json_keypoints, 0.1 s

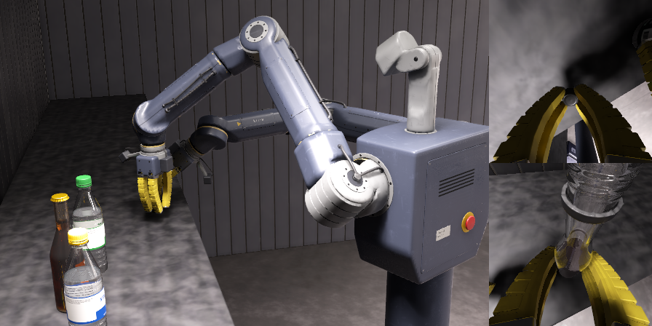R 698 307 1153, 59 49 -64, 64 -77 0, 41. L 553 381 1134, 1 -1 -100, 50 -86 1, 13. Camera -776 1113 1697, 76 -59 -28, -62 -79 -3
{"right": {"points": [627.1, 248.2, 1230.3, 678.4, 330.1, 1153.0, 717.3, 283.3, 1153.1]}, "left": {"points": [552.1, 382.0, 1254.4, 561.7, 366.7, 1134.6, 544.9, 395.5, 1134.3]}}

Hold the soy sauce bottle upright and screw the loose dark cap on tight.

{"right": {"points": [626.9, 248.3, 1230.2, 681.4, 326.5, 1152.9, 714.1, 287.1, 1153.1]}, "left": {"points": [556.7, 384.8, 1301.1, 568.0, 369.0, 1182.2, 557.4, 387.1, 1180.7]}}
